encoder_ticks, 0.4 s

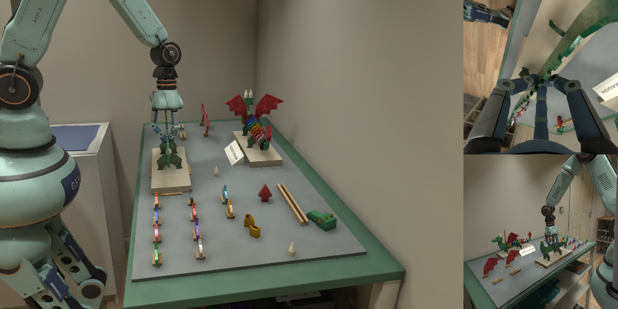R joints -13 18 124 -17 37 23, 377 47 114, -1 -16 -99, 100 6 -2, 2, tips 0 -12 146, 6 5 145, -5 4 145. Torso joints 310. Base. Camera 449 -1036 514, 11 91 -39, 99 -11 1
1901,2250,3456,1855,2474,2310,2,0,-12,146,6,5,145,-5,4,145,310,0,0,2048

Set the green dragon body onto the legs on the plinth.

1900,2276,3462,1841,2444,2327,0,0,3,139,-7,-5,134,11,-7,134,310,0,0,2048
